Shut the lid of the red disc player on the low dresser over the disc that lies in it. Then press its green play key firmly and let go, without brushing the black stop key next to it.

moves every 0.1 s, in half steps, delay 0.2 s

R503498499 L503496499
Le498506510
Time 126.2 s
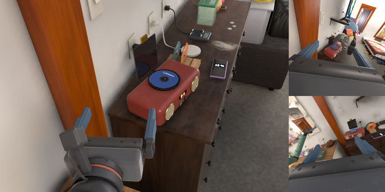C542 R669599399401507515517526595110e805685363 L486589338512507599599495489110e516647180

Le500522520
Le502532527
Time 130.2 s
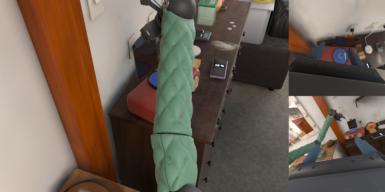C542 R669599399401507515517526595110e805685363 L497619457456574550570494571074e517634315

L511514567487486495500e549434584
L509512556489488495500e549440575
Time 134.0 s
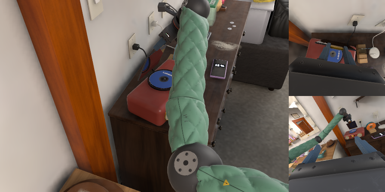C542 R669599399401507515517526595110e805685363 L512637466449578537559500581040e522627325

L552562455503500503500
L545568460503500503500
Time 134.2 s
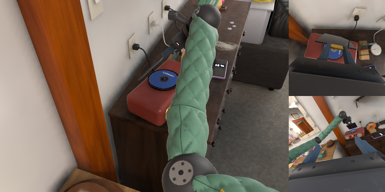C542 R669599399401507515517526595110e805685363 L519643462448576538559500581040e519629320

L536572465505500504500
L529574473503498503500
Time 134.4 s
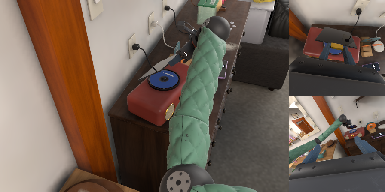C542 R669599399401507515517526595110e805685363 L524650458447575539559500581040e518634317

L520568478502498505500
L511560485e502514494
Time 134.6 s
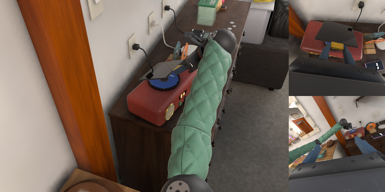C542 R669599399401507515517526595110e805685363 L528659455445573540559499581040e518639314

L505550489501500503500e496494498
L499538493e499496502
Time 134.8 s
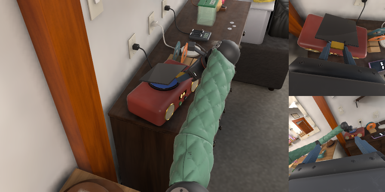C542 R669599399401507515517526595110e805685363 L530664454444572541559500581040e519640314

L498526495502500501500e505506504
L495516496
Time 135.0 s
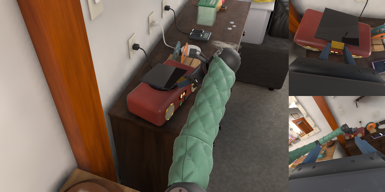C542 R669599399401507515517526595110e805685363 L530670453443571541559500581040e517640312

L495506496
hold
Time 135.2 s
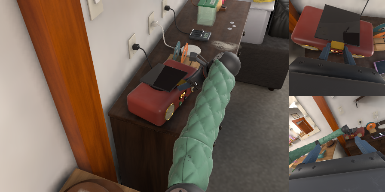C542 R669599399401507515517526595110e805685363 L530672453443571542559500581040e517640312

hold
hold
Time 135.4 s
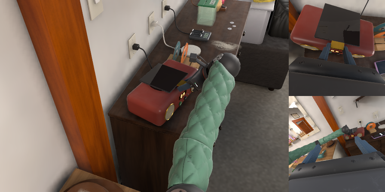C542 R669599399401507515517526595110e805685363 L530672453443571542559500581040e517640312

L495498496500498500513
hold
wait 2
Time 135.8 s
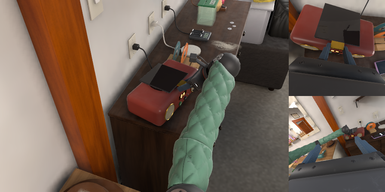C542 R669599399401507515517526595110e805685363 L530672453443571542559500581046e517640312

L512496492
L529496478
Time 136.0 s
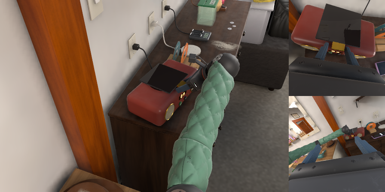C542 R669599399401507515517526595110e805685363 L530672453443571541558500581053e517640312

L539510464
L537538455
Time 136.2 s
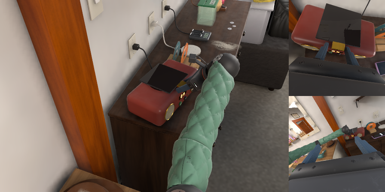C542 R669599399401507515517526595110e805685363 L531672452443571541559500581053e517641311

L522560457500500500460
L504570469500500500460
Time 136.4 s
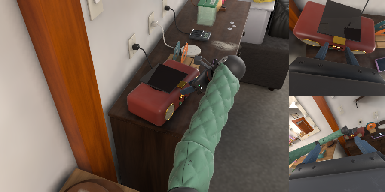C542 R669599399401507515517526595110e805685363 L536674448443571541559500581053e517643308

L491562485500500500460
L484548497500500500464
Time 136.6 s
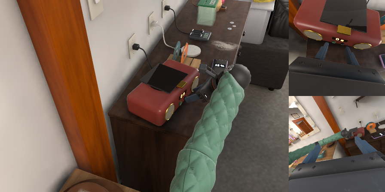C542 R669599399401507515517526595110e805685363 L538682444443571542559500581047e517647305

L481530503
L485516505
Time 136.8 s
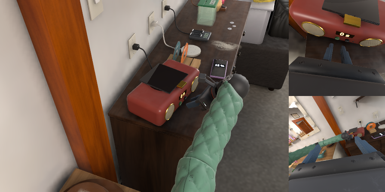C542 R669599399401507515517526595110e805685363 L537689443443571541559500581003e517649304

L490504504
hold
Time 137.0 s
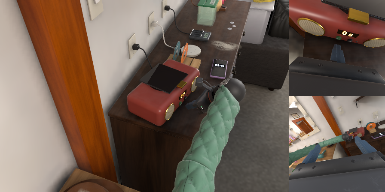C542 R669599399401507515517526595110e805685363 L535692444443571541558500581000e517650304

hold
hold
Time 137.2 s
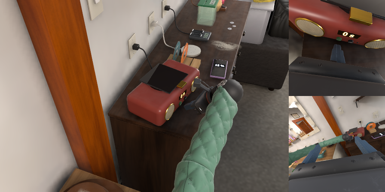C542 R669599399401507515517526595110e805685363 L534692444443571541559500581000e517650304

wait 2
L502498501
hold
